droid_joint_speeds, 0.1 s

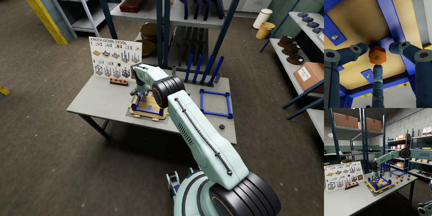R joints -17 70 40 -2 63 10, 636 210 57, -1 0 -100, 99 15 -1, 42, tips 0 -29 147, 25 14 147, -25 14 147. Torso joints 267. Base. Camera 42 195 783, 54 -12 -84, -21 -98 0

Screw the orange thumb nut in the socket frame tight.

[0.02, 0.01, -0.03, 0.06, -0.01, -2.07, 0.71, 0.000, 0.000, 0.000, 0.000, 0.000, 0.000, 0.000, 0.000, 0.000, 0.000, 0.000, 0.000, 0.00]
